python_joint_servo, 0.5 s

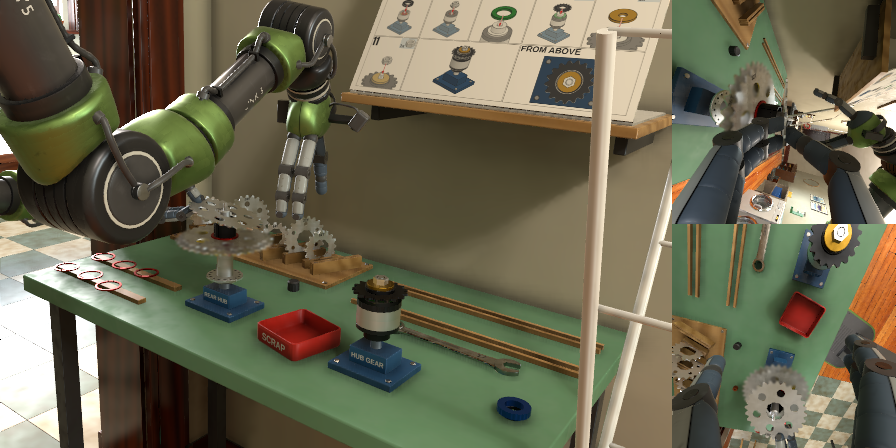R joints -23 21 99 10 -81 167, 584 12 200, 0 0 -100, -79 -61 0, 126, tips 0 -75 146, 12 74 147, -12 74 147. L joints 27 -16 95 118 -78 71, 485 178 163, 70 -67 -26, 18 -19 96, 0, tips 0 7 144, 12 -6 146, -12 -5 146. Torso joints 733. Base. Camera 50 -757 435, 58 76 -28, 80 -60 5
right.servo_j([-0.401, 0.361, 1.724, 0.168, -1.406, 2.913])
right.gripper.move(0.126)
right.move_thumb(0.000, -0.075, 0.146)
right.move_index(0.012, 0.074, 0.147)
right.move_middle(-0.012, 0.074, 0.147)
left.servo_j([0.469, -0.277, 1.661, 2.067, -1.357, 1.240])
left.gripper.move(0.000)
left.move_thumb(0.000, 0.007, 0.144)
left.move_index(0.012, -0.006, 0.146)
left.move_middle(-0.012, -0.005, 0.146)
torso.move(0.733)
base.move(0.000, 0.000, 0.000)

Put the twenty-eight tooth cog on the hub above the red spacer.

left.servo_j([0.466, -0.263, 1.578, 2.136, -1.405, 1.131])
left.move_thumb(0.000, -0.012, 0.133)
left.move_index(0.012, 0.008, 0.138)
left.move_middle(-0.012, 0.011, 0.137)
